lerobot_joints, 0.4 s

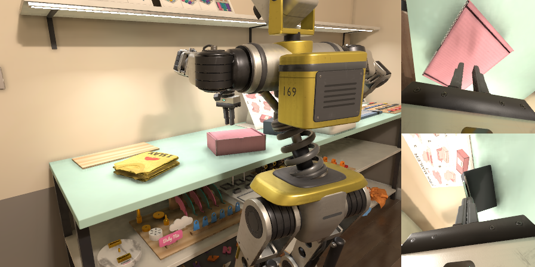R joints 71 68 -117 64 -122 -40 123, 570 -468 87, 92 34 -21, -19 -7 -98, 0. L joints 95 -2 -108 58 106 -73 -14, 518 -54 130, 2 -8 -100, 94 33 0, 21. Torso joints 439. Base. Camera -575 496 387, 91 -34 -24, -36 -93 -4
{"right_j1.pos": 71.3, "right_j2.pos": 67.7, "right_j3.pos": -117.2, "right_j4.pos": 64.1, "right_j5.pos": -121.7, "right_j6.pos": -39.5, "right_j7.pos": 123.3, "right_grip.pos": 0, "left_j1.pos": 95.5, "left_j2.pos": -2.5, "left_j3.pos": -108.3, "left_j4.pos": 57.7, "left_j5.pos": 106.2, "left_j6.pos": -73.0, "left_j7.pos": -13.5, "left_grip.pos": 19, "t1.pos": 439.4, "forward.pos": 0.0, "left.pos": 0.0, "turn_left.pos": 0.0}

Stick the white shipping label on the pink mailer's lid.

{"right_j1.pos": 81.3, "right_j2.pos": 77.2, "right_j3.pos": -118.6, "right_j4.pos": 74.4, "right_j5.pos": -131.5, "right_j6.pos": -33.5, "right_j7.pos": 129.8, "right_grip.pos": 0, "left_j1.pos": 96.2, "left_j2.pos": 2.0, "left_j3.pos": -108.3, "left_j4.pos": 57.6, "left_j5.pos": 104.3, "left_j6.pos": -69.7, "left_j7.pos": -2.5, "left_grip.pos": 9, "t1.pos": 439.5, "forward.pos": 0.0, "left.pos": -0.1, "turn_left.pos": 0.0}
